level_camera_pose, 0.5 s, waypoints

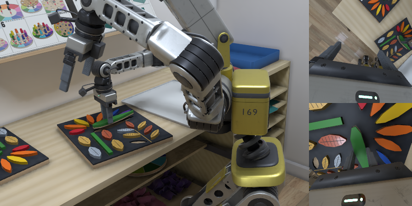R -230 610 1331, 0 100 0, -56 0 83, 33. L -217 282 874, -39 91 12, 28 0 96, 110. Base. Camera 668, -3 38 92, 100 7 0
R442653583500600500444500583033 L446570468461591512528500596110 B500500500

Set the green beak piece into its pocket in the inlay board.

R442655583500600500443500582023
